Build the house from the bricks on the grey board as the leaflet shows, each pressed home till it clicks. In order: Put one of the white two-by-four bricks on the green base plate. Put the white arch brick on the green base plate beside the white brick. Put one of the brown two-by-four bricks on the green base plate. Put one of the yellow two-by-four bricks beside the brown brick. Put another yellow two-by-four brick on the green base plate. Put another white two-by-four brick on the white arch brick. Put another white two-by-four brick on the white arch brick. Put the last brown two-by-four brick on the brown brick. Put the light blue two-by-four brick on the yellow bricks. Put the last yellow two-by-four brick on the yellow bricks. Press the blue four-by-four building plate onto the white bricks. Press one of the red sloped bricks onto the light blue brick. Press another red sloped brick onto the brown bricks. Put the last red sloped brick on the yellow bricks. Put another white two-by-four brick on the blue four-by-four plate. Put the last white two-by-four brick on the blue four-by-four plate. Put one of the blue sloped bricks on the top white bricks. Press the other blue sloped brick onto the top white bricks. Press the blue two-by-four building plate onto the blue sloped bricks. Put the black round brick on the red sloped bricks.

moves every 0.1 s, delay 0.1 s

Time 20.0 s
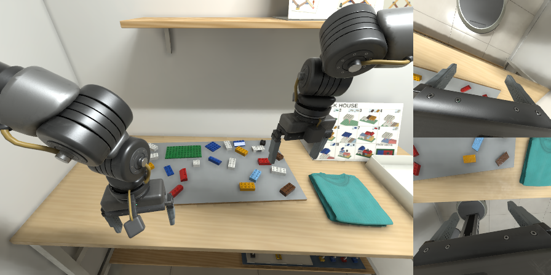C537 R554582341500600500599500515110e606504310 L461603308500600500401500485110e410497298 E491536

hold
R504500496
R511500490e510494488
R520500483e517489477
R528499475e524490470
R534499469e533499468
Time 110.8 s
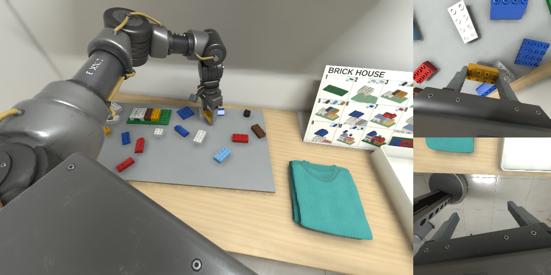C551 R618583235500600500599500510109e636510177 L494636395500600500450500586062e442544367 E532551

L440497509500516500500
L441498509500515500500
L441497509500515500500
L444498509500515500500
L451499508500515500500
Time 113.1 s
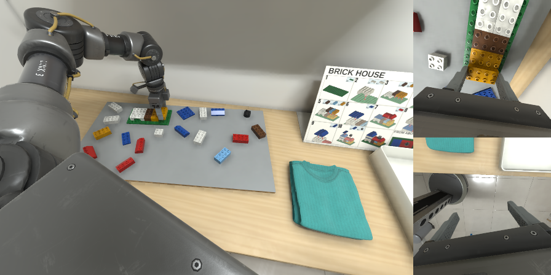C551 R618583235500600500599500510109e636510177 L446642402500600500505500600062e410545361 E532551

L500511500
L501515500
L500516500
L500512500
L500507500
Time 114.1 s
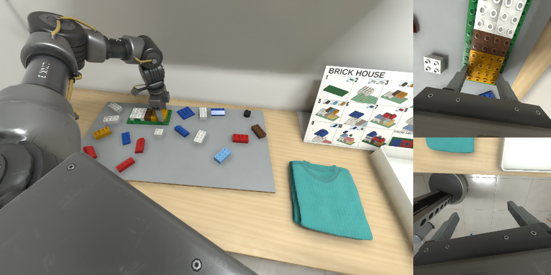C551 R618583235500600500599500510109e636510177 L446644403500600501505499600062e411546361 E532551

hold
L500501500500500500512
hold
hold
hold
L501494500
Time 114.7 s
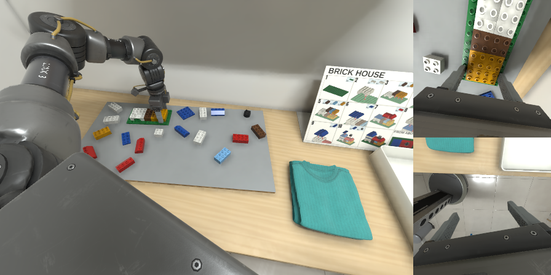C551 R618583235500600500599500510109e636510177 L446645402500600501505499600074e411546361 E532551

L502484500
L512479501500499500500
L529483502500498500500
L547489504500497500505e537493511
L557495505500497500500e546495512
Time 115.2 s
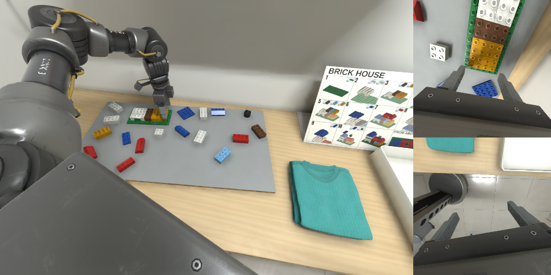C551 R618583235500600500599500510109e636510177 L456637403500600501503499600075e418543363 E532551

L560498506500497500500
L561499505500497500500
L557499505500497500500
L550501504500497500500
L539504503500497500500
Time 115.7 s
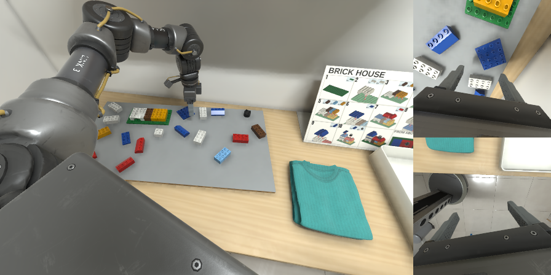C551 R618583235500600500599500510109e636510177 L484636406500600500497500600079e443544367 E532551

L527507502500497500500
L515508501
L506507501
hold
L499502500
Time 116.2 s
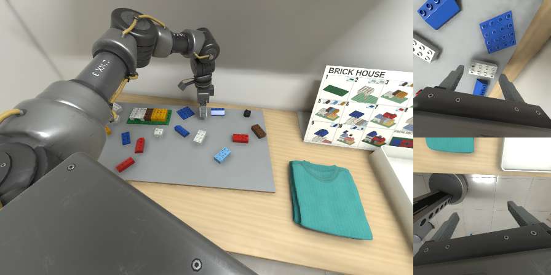C551 R618583235500600500599500510109e636510177 L492640407500600500495500600079e452547367 E532551

hold
hold
hold
L499507501
L499514501
L499516501
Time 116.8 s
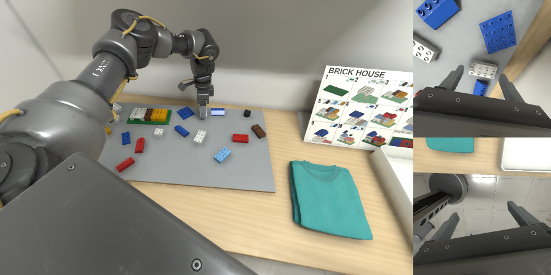C551 R618583235500600500599500510109e636510177 L492641407500600500495500600079e452549367 E532551

L500513500
L501507500
hold
L500500500
L499500500500500500460
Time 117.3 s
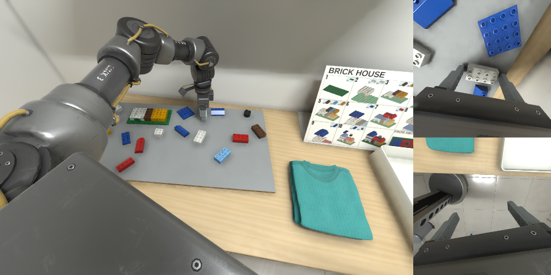C551 R618583235500600500599500510109e636510177 L492646407500600500495500600079e453551367 E532551

L499500500500500500460
L500500500500500500460
L500500500500500500460
L500500500500500500460
L500500500500500500490
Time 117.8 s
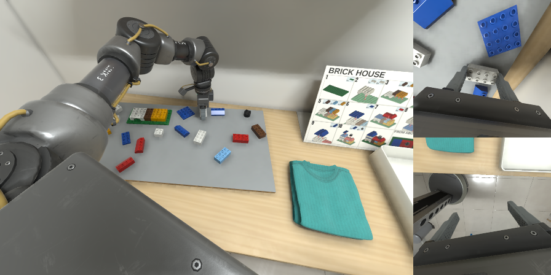C551 R618583235500600500599500510109e636510177 L492646407500600500495500600062e453551367 E532551

L500500500500500500490
L500500500500500500490
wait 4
L500490500
L497480499
L485476499
L470479498500501500500e467481501
L454486499500502500500e456483499
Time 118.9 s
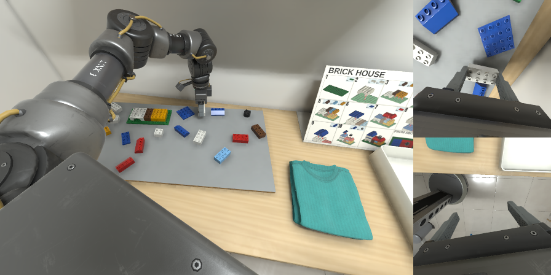C551 R618583235500600500599500510109e635510177 L486638407500600501495499600062e445546367 E532551

L446493498
L443497497499502500500
L444496498
L442497497500502500500
L442497497500502500500
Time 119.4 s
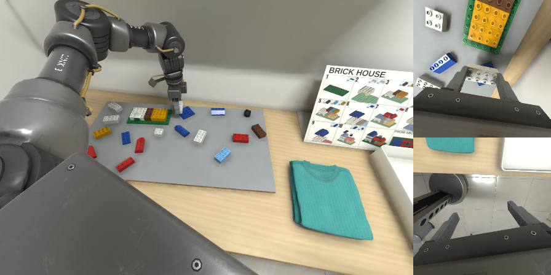C551 R618582235500600500599500510109e636510177 L459635406500600500499500600062e421542364 E532551

L442497497500502500500
L444497498500502500500e462498486
L447498498e467496486
L452498498500502501500e472499487
L461500498500502501500e478501489
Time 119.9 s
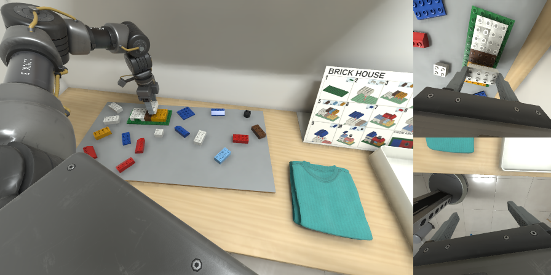C551 R618583235500600500599500510109e636510177 L432635404500600500502500600062e402541357 E532551

L469502499500502500500
L480505499
L488507500500501500500
L496507500e499508500
L499505500e499508500
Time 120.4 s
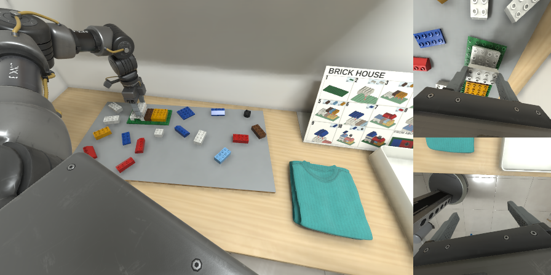C551 R618583235500600500599500510109e636510177 L422637404500600500504500600062e396543354 E532551

hold
hold
hold
hold
L500500500500501500500
hold
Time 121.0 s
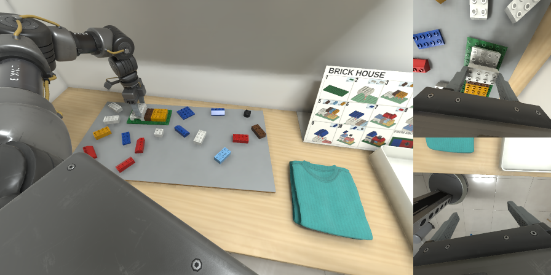C551 R618583235500600500599500510109e636510177 L422637404500600500505500600062e396544354 E532551

hold
L500501499
L499501499500501500500
L499503499
L499505500
L500511500
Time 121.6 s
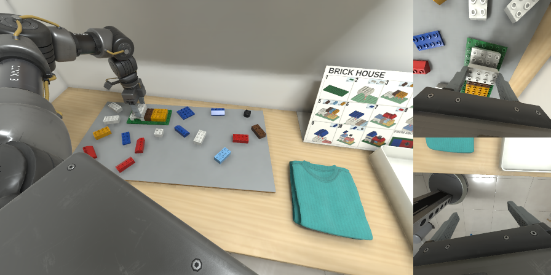C551 R618583235500600500599500510109e636510177 L422638404500600500506500600062e396545354 E532551

L500515500
L500515500
hold
L500507500
L500502500
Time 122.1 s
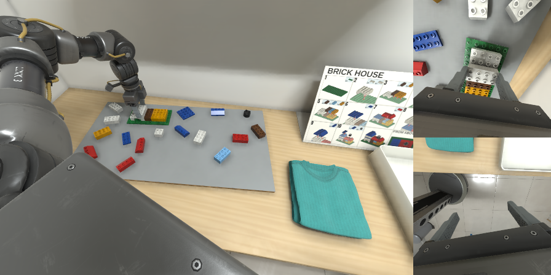C551 R618583236500600500599500510109e636510178 L422640405500600501506499600062e396546355 E532551

L500501500
hold
hold
L500501500500501500512
hold
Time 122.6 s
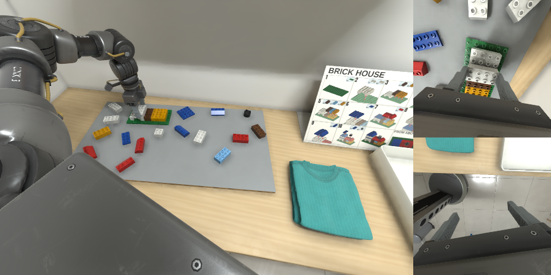C551 R618583235500600500599500510109e636510177 L422640404500600501506499600062e396546354 E532551

hold
L500500500499500500500
hold
L500494499
L500489500500499500500
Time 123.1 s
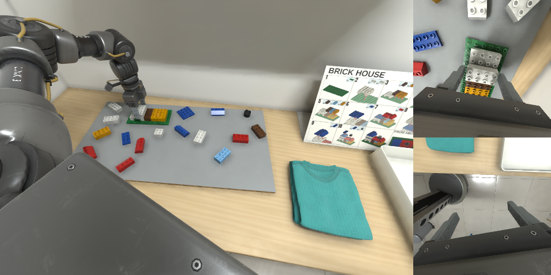C551 R618583235500600500599500510109e636510177 L422640404500600500506500600074e396545354 E532551

L496484502500495500500
L491483503500490500505
L483488506500486500500
L476495508500483500500
L472501510500481500500
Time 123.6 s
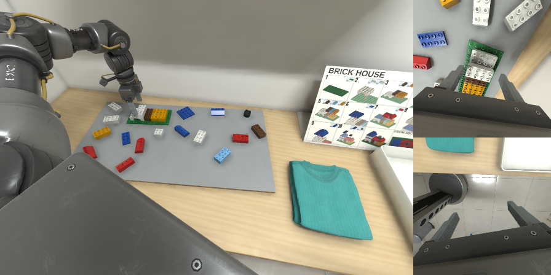C551 R618583235500600500599500510109e636510177 L417633406500600500491500600079e394544353 E532551

L470503511500481500500
L471503510500481500500
L472503510500481500500
L472503510500481500500
L472503511500481500500
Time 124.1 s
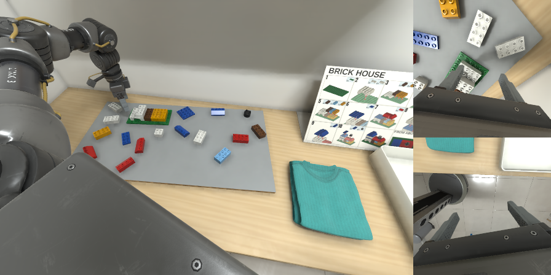C551 R618583235500600500599500510109e636510177 L403634411501600500459501591079e395547354 E532551

L471504511500482501500
L472505510500482501500
L475506509501481501500
L481507507501481500500
L488508505500483500500e514509506
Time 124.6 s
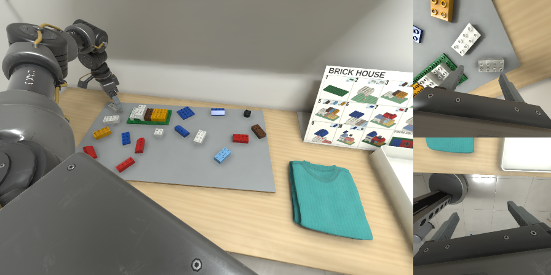C551 R618583235500600500599500510109e636510177 L389637415500600500432500573079e402552357 E532551

L493508503500486500500e510508505
L497506501500491501500
L499504500
L500501500500499500500
L500500500
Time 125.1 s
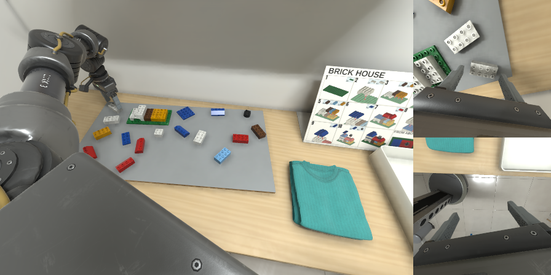C551 R618583235500600500599500510109e636510177 L387640416500600500420500560079e405555359 E532551

hold
hold
L499503501
L498506502500499500500
L498511502
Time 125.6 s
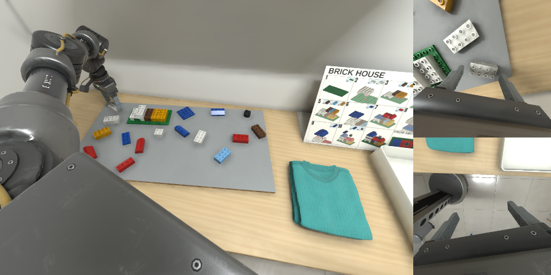C551 R618583235500600500599500510109e636510177 L386641417500600500420500560079e406556359 E532551

L499513501
L500512500
L500509500
hold
hold
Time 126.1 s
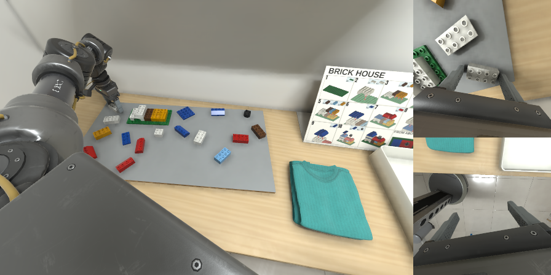C551 R618583235500600500599500510109e636510177 L386646417500600500420500560079e408560360 E532551

L500500500
L500500500500500500460
L500500500500500500460
L500500500500500500460
L500500500500500500460
L500500500500500500460
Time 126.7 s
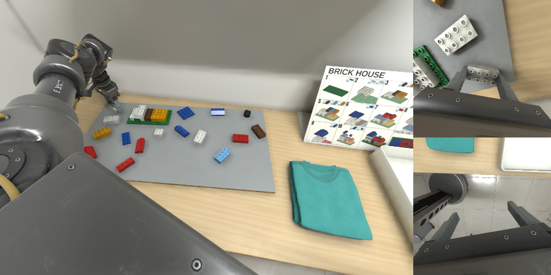C551 R618583235500600500599500510109e636510177 L386646417500600500420500560063e409560360 E532551

L500500500500500500490
L500500499500500500490
L500500499500500500490
hold
L500500500
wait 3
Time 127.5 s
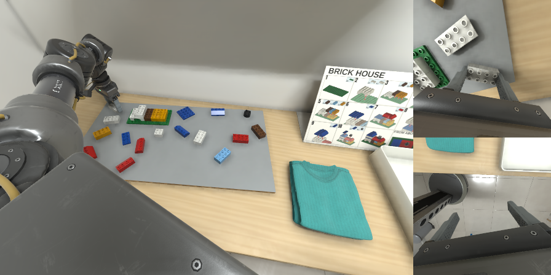C551 R618583235500600500599500510109e636510177 L386646417500600500420500560062e408560360 E532551

L500495500
L500489500
L501483499500504500500
L504479498500508500500
L511480494500513500500
L518484491500516500500
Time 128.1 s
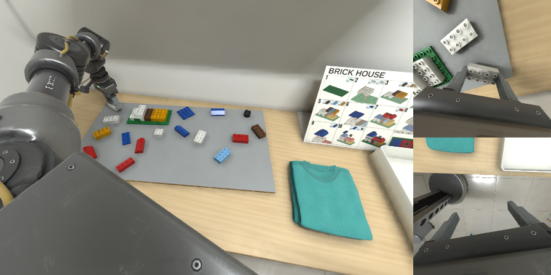C551 R618583235500600500599500510109e636510177 L387639417500600500424500565062e403553358 E532551

L523488489500519500500
L525490488500520500500
L526492488500520499500
L526493487500519499500
L526493488500519500500
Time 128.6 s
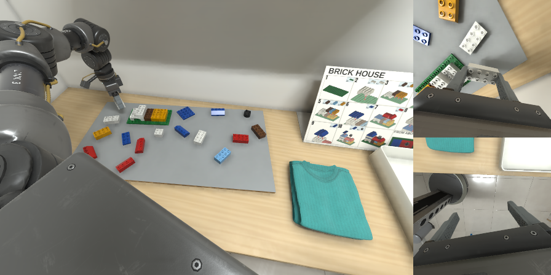C551 R618583235500600500599500510109e636510177 L399634411500600500449500586062e393547352 E532551

L525493488499519500500
L524495488499519500500
L521497490500519500500
L518500492500519500500
L513502494500519499500
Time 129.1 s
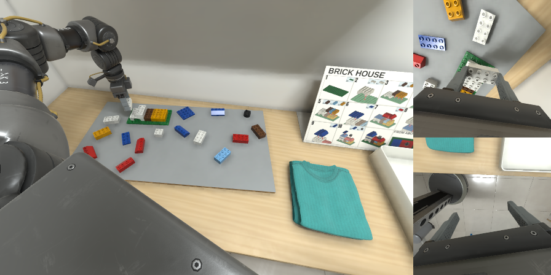C551 R618583235500600500599500510109e636510177 L411632406499600500480500598062e391545351 E532551

L508504496500518499500e501496500
L503505498500515500500e502497501
L501504499500509500500
L500503500500504500500
hold
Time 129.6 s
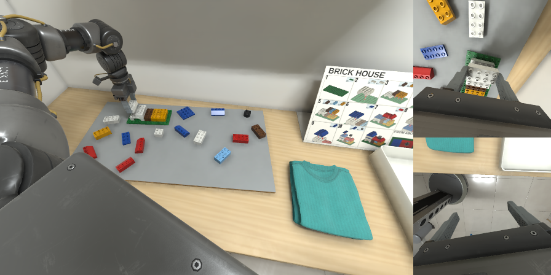C551 R618583235500600500599500510109e636510177 L414634404500600500505500600062e391544351 E532551

hold
L500500499
hold
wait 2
L501504500
L501508499
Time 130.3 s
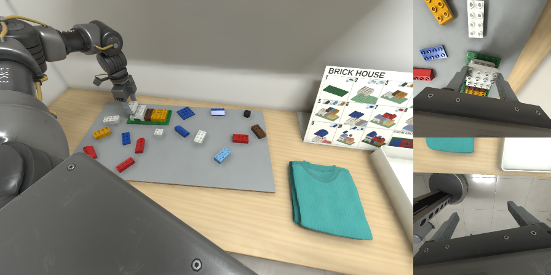C551 R618583235500600500599500510109e636510177 L414634404500600500505500600062e391545351 E532551

L502510499
L502510500
L502508500
L500507500
L500511500
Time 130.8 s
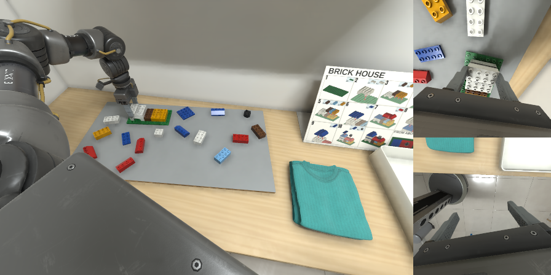C551 R618583235500600500599500510109e636510177 L414639404500600500505500600062e392546352 E532551

L500515500
L500517500
L499516500
L499511500
L499506500
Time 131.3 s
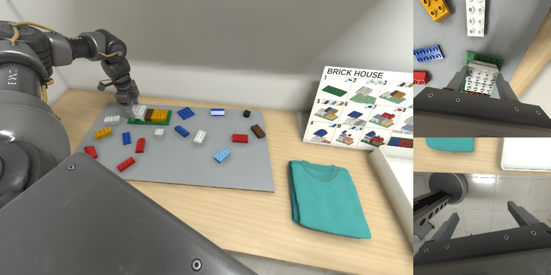C551 R618584236500600500599500510109e635510178 L414639405500600501505499600062e392547354 E532551

L499505500
hold
hold
hold
hold
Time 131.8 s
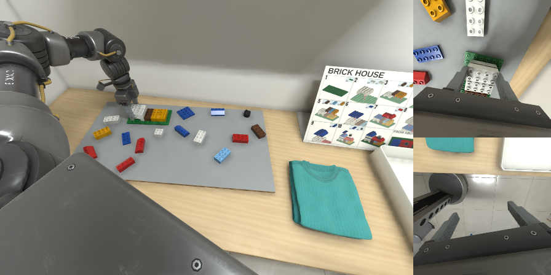C551 R618583235500600500599500510109e636510177 L414639404500600501505499600062e392547352 E532551

L500503500
L500501500
L499501501
hold
L499500501
hold
